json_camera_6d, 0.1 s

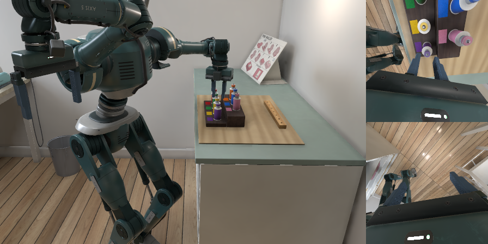R -283 -38 661, 0 92 40, -59 33 -74, 110. L 156 -119 1331, 0 92 40, 93 15 -34, 32. Base. Camera 568, 0 -92 -40
{"right": {"position": [-0.283, -0.038, 0.661], "rotation": [0.810, 0.234, -0.538, -0.587, 0.327, -0.741], "gripper": 0.110}, "left": {"position": [0.156, -0.119, 1.331], "rotation": [0.369, -0.374, 0.851, 0.930, 0.145, -0.339], "gripper": 0.032}, "base": [0.000, 0.000, 0.000]}

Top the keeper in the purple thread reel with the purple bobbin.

{"right": {"position": [-0.283, -0.038, 0.661], "rotation": [0.810, 0.233, -0.538, -0.587, 0.327, -0.741], "gripper": 0.110}, "left": {"position": [0.155, -0.170, 1.331], "rotation": [0.368, -0.375, 0.851, 0.930, 0.147, -0.338], "gripper": 0.072}, "base": [0.000, 0.000, 0.000]}
